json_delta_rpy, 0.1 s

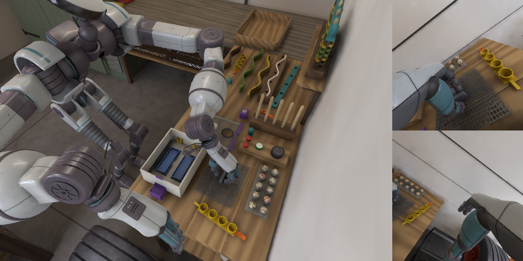R 750 -484 283, -1 0 -100, 100 0 -1, 119, tips 21 -14 152, 30 130 154, 6 130 155. L 815 -145 32, 0 0 -100, -100 4 0, 30, tips 21 -33 153, 34 -83 154, 9 -83 154. Base. Camera 930 -586 880, -29 56 -78, 90 44 -2

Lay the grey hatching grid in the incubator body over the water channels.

{"left": {"position": {"x": 0.0, "y": -0.4, "z": -1.0}}}
